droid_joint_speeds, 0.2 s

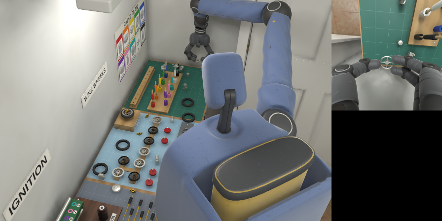R joints 116 40 -129 73 -74 24 72, 907 -480 81, 0 0 -100, 67 74 0, 23, tips 0 -25 159, 15 21 160, -15 21 160. Torso joints 560. Base. Camera -551 519 1249, 66 -36 -66, -47 -88 1

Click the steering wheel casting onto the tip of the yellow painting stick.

[0.16, -0.08, 0.09, 0.24, -0.10, 0.05, 0.01, 0.95, 0.000, 0.000, 0.000, 0.000, 0.005, 0.006, 0.000, 0.005, 0.006, 0.002, 0.000, 0.000, 0.00]
